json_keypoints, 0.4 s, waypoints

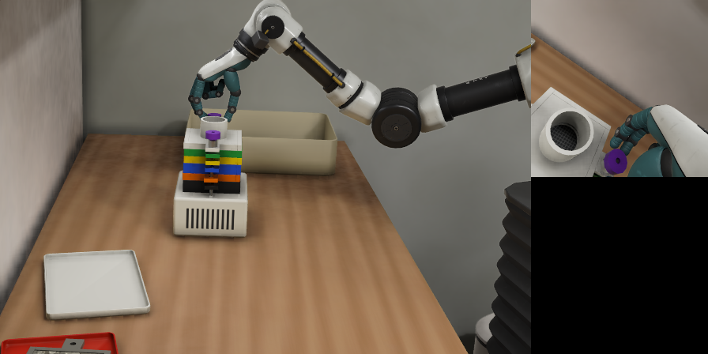R 639 -447 205, -1 0 -100, 97 -24 -1, 32, tips 15 24 124, 24 71 125, 6 70 125, -9 39 64, -21 39 58. Base. Camera 948 1263 623, -23 -93 -30, -97 22 5
{"arm": {"points": [640.4, -446.3, 324.8, 614.3, -440.6, 205.0, 664.4, -453.2, 204.6], "thumb": [14.6, 23.7, 124.3], "index": [24.1, 70.5, 125.3], "middle": [6.4, 70.1, 125.1], "ring": [-9.4, 39.5, 63.8], "little": [-21.2, 38.8, 58.1]}, "base": [0.0, 0.0, 0.000]}

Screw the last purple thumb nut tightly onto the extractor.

{"arm": {"points": [639.9, -447.2, 325.1, 620.2, -454.5, 205.2, 659.0, -440.1, 205.1], "thumb": [14.7, 29.9, 124.3], "index": [24.2, 65.5, 125.3], "middle": [6.4, 66.2, 125.2], "ring": [-10.4, 40.5, 66.4], "little": [-21.2, 38.8, 59.0]}, "base": [-0.2, 0.0, 0.000]}
